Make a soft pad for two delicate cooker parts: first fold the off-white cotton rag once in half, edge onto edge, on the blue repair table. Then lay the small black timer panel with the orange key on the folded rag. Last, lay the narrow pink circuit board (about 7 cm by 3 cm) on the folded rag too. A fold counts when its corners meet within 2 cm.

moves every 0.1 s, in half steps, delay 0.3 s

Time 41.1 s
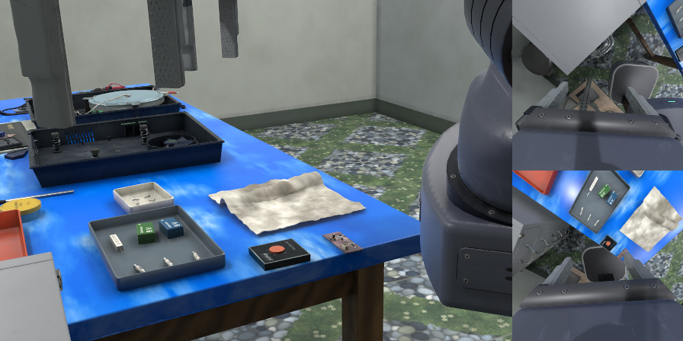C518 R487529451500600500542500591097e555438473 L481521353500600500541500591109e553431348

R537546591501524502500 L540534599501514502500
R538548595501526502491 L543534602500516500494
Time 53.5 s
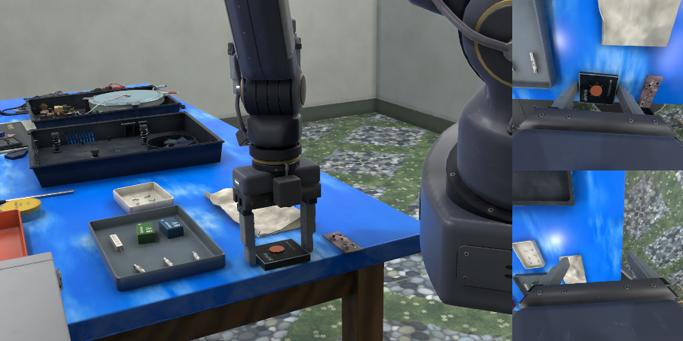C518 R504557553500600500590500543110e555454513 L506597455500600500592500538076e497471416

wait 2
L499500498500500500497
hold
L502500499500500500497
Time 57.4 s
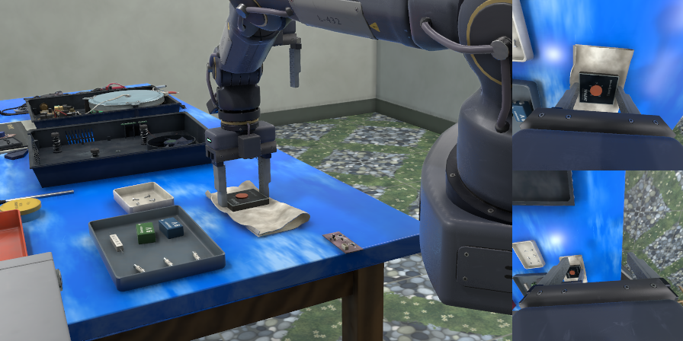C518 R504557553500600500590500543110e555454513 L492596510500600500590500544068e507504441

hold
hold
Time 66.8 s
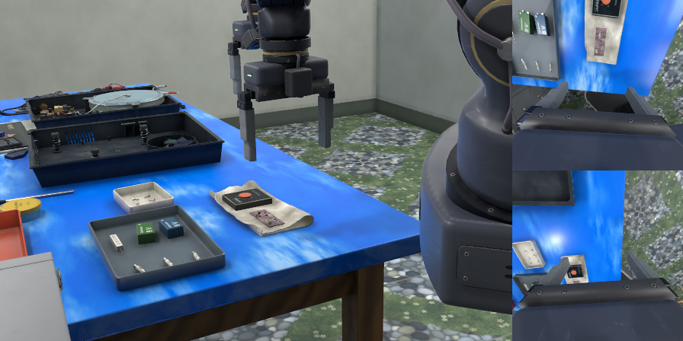C518 R504557553500600500590500543110e555454513 L511564472500600500590500544110e504458410

hold
hold
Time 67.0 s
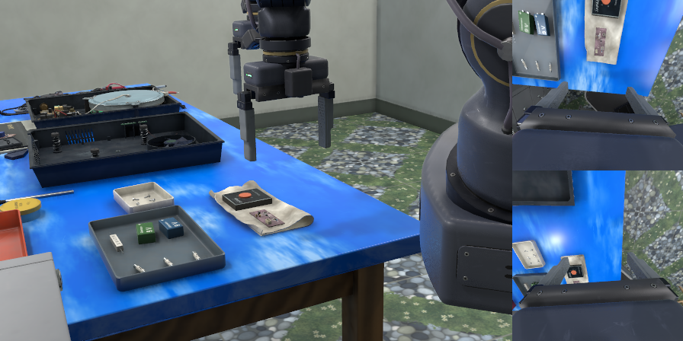C518 R504557553500600500590500543110e555454513 L511564472500600500590500544110e504458410

done
